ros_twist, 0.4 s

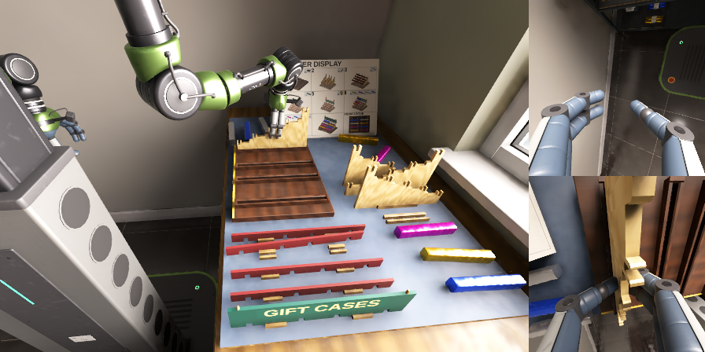R 343 -491 100, -16 10 -98, -99 -2 16, 1, tips 0 -4 140, 12 14 147, -12 14 147. L 302 144 111, 42 -11 -90, -91 -3 -42, 36, tips 0 27 146, 12 -26 147, -12 -26 147. Base. Camera -401 -386 523, 77 -7 -64, -9 -100 1

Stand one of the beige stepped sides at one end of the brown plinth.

right_twist: {linear: {x: 0.002, y: 0.000, z: 0.004}, angular: {x: 0.01, y: 0.00, z: -0.01}}
right_gripper: {position: 0.000}
right_thumb: {thumb_x: 0.000, thumb_y: -0.002, thumb_z: 0.002}
right_index: {index_x: 0.000, index_y: 0.000, index_z: 0.000}
right_middle: {middle_x: 0.000, middle_y: -0.003, middle_z: -0.002}
left_twist: {linear: {x: 0.000, y: -0.001, z: 0.000}, angular: {x: 0.00, y: 0.00, z: 0.00}}
left_gripper: {position: 0.036}
left_thumb: {thumb_x: 0.000, thumb_y: 0.000, thumb_z: 0.000}
left_index: {index_x: 0.000, index_y: 0.000, index_z: 0.000}
left_middle: {middle_x: 0.000, middle_y: 0.000, middle_z: 0.000}
cmd_vel: {linear: {x: 0.000, y: 0.000}, angular: {z: 0.000}}
